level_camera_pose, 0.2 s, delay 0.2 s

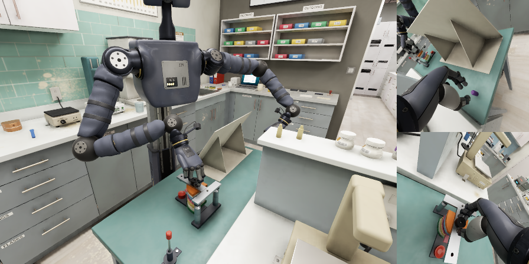R -12 435 559, 0 100 0, 64 -1 -77, 20, tips 12 30 124, 25 65 126, 6 65 125, -10 43 56, -22 41 51. L 412 481 961, 0 100 0, 97 0 25, 23, tips 15 -28 124, 24 -66 126, 6 -66 125, -10 -40 66, -21 -39 59. Base. Camera 566, 0 39 92, 100 -1 0
R497609390500600500564499423020t500500500i500500500m500500500r500500500l500500500 L603620490500600500597500525023t500500500i500500500m500500500r500500500l500500500 B500500500

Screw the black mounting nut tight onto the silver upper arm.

R497609390500600500563500422033t501492500i500508499m500508500r500499501l501499501 Ll500500499
